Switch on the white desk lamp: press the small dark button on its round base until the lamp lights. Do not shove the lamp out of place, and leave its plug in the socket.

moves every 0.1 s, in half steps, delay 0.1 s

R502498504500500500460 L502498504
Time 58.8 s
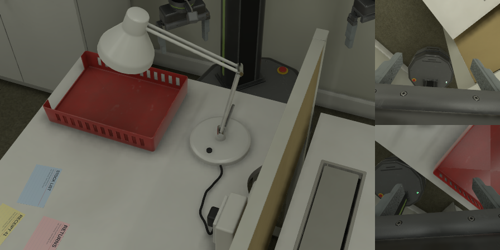C548 R489750541500600500407500462110e441710595 L604735523500600500407500462110e607706592

R505506497498504496460
R511518490497508490460
R515532481495514485500
R520546474492518479500
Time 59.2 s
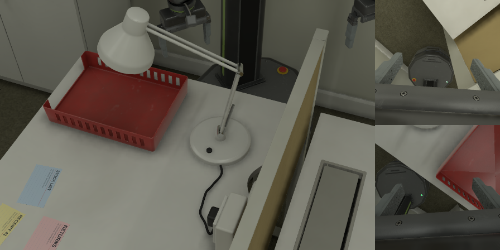C548 R490753539505600499406505466109e442711596 L605735523500600500407500462110e607706592

R521552471490522476460
R518552469488524477460
R512552467487524478460 L500498504
R507552465487526479460
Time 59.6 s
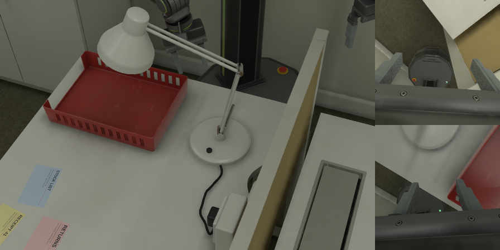C548 R494767531523596488404521484044e445717602 L605735523500600500407500462110e607706592

R503550462487526479460
R500550460490526480470
R495550455490526480500
R495548451490528480500
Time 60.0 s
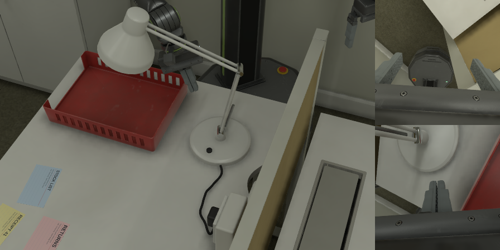C548 R494779522534591475406535501000e449722604 L604735523500600500407500462110e607706592

R496542444493528481500
R497538437496528479500
R507534429500526478500
R517526422504524478500
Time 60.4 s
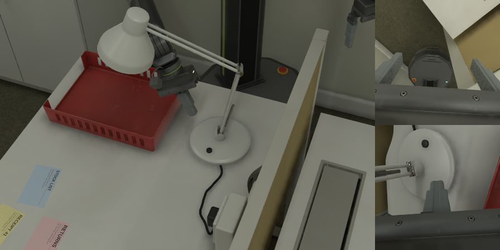C548 R494788507542584465416550519000e457726597 L604735523500600500407500462110e607706592

R526514427508520480500
R531504437510516484500
R531498455507510487500
R523494470504506491500
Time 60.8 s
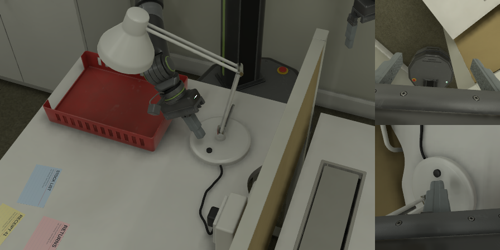C548 R499791494548580465425558532000e466726586 L604735523500600500407500462110e607706592

R513494487504502496500
hold
R503496501500500500500
hold
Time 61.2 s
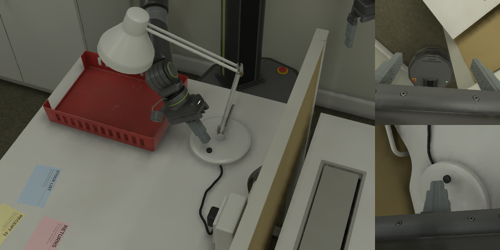C548 R502790490550580466428560534000e470725580 L604735523500600500407500462110e607706592

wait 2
R501496506
hold
R501496506
hold
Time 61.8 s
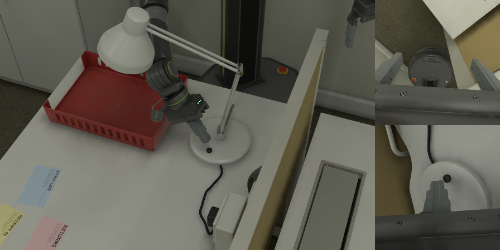C548 R502790491550580466428560534000e469725580 L604735523500600500407500462110e607706592

hold
hold
R508518498
R515536495
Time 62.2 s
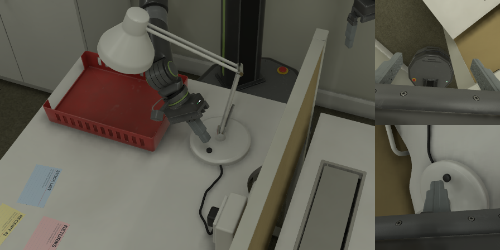C548 R502792491550580466428560534000e471726580 L604735523500600500407500462110e607706592

R514532497
R507520501
R500512504
R499508503
